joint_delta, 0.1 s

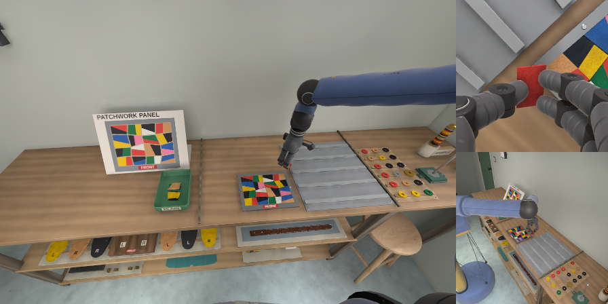R joints 102 51 -118 110 -70 0 13, 705 -344 75, 1 0 -100, -70 72 -1, 10, tips 0 -16 176, 15 16 178, -15 16 178. Torso joints 721. Base. Head -5 45. Camera 138 -14 734, 71 -5 -71, -8 -100 0

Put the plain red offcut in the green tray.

R495451506525506498517490t500510496i500492497m500492497 T501 B500500500
